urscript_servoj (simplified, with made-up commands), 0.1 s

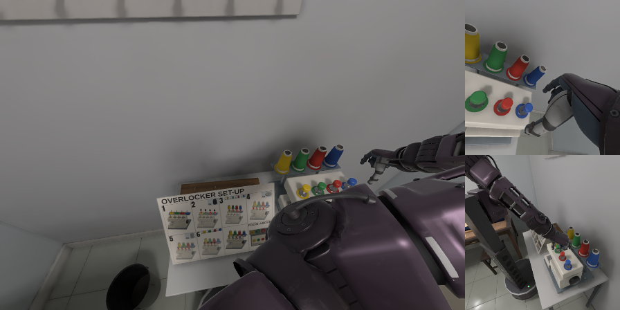R joints 40 147 -110 111 47 3 79, 17 -597 344, 0 0 -100, 50 -87 0, 48, tips 12 -2 104, 13 81 105, 5 37 62, -8 34 55, -18 33 50. Torso joints 769. Base. Head -45 46. Camera 105 -61 751, 49 -49 -72, -71 -71 0
servoj([0.6932, 2.5665, -1.9165, 1.9373, 0.8285, 0.0492, 1.3703])
rq_move(104)
set_thumb([0.012, -0.002, 0.104])
set_index([0.013, 0.081, 0.105])
set_middle([0.005, 0.037, 0.062])
set_ring([-0.008, 0.034, 0.055])
set_little([-0.018, 0.033, 0.050])
set_torso([0.769])
set_base([0.000, 0.000, 0.0000])
set_head([-0.7847, 0.8036])

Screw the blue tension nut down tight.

halt
